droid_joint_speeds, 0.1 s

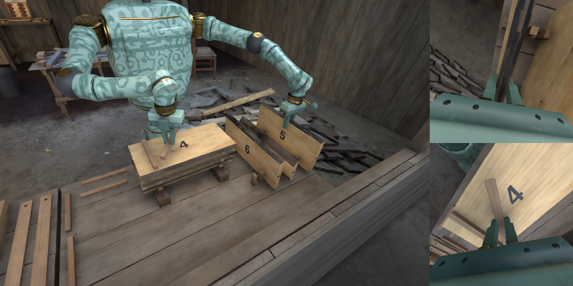R joints 74 26 -75 87 111 -117 -46, 499 -126 214, -1 0 -100, 61 79 -1, 15. L joints 87 36 -110 41 129 -83 -156, 584 421 157, 1 0 -100, -5 -100 -1, 20. Torso joints 419. Base. Camera 1082 -316 671, -66 44 -61, 53 85 3

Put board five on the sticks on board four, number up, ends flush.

[0.01, -0.74, -0.04, -0.49, -0.12, -0.02, -0.55, 1.00, 0.00, 0.00, 0.00, -0.01, 0.00, 0.00, -0.01, 1.00, 0.000, 0.000, 0.000, 0.00]
